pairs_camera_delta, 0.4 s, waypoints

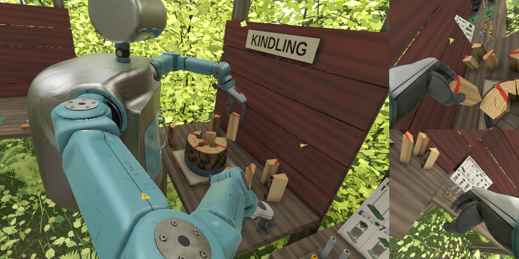R 158 284 592, -8 90 44, 96 -6 29, 39, tips 15 20 125, 21 74 126, 4 73 125. L 198 -69 1036, -9 88 46, -94 -23 26, 40, tips 15 -18 124, 21 -73 126, 4 -73 125. Base. Camera 1487, 8 -88 -46

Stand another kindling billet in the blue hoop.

R: position x=+0 y=+0 z=+0 rotation rx=-0.1 ry=+0.0 rz=+0.0 grip=+1 thumb thumb_x=+0 thumb_y=+0 thumb_z=+0 index index_x=+0 index_y=+0 index_z=+0 middle middle_x=+0 middle_y=+0 middle_z=+0 | L: position x=-69 y=-4 z=-4 rotation rx=-3.2 ry=+31.6 rz=+16.9 grip=-14 thumb thumb_x=+2 thumb_y=-18 thumb_z=-3 index index_x=-1 index_y=+14 index_z=-3 middle middle_x=+0 middle_y=+5 middle_z=-1 | base forward=+0 left=+0 turn_left=+0.0
